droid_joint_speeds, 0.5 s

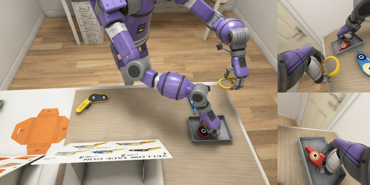R joints 72 2 -42 56 16 -61 26, 657 -3 833, 0 0 -100, 98 18 0, 45, tips 15 16 124, 24 75 125, 6 78 125, -10 43 56. L joints 64 43 -35 104 45 -76 21, 560 203 947, 0 0 -100, -96 27 0, 52, tips 15 -11 124, 24 -80 125, 7 -78 126, -11 -43 56. Torso joints 454. Base. Camera 770 -463 1591, -50 31 -81, 53 85 0

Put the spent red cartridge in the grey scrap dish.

[0.00, 0.00, 0.00, 0.00, 0.00, 0.00, 0.00, 0.46, -0.007, -0.086, 0.028, 0.004, 0.049, 0.011, 0.001, 0.048, 0.014, 0.000, 0.000, 0.000, 0.00, 0.00, 0.00, 0.00, 0.00, 0.00, 0.00, 0.61, 0.000, 0.000, 0.000, 0.000, 0.000, 0.000, 0.000, 0.000, 0.000, 0.000, 0.000, 0.000, 0.000, 0.000, 0.000, 0.000]
